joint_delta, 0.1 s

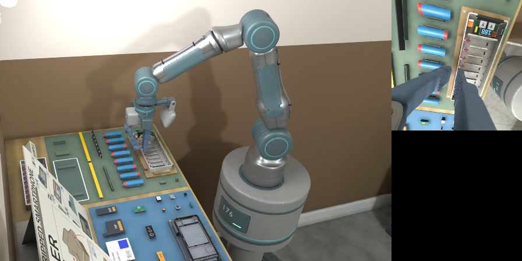R joints 37 13 113 0 54 -99, 394 -269 57, -1 1 -100, -89 46 1, 13. Torso joints 36. Base. Camera 1198 658 958, -63 -55 -55, -71 69 13

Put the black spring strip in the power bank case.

R505524464508532659500 B500500500
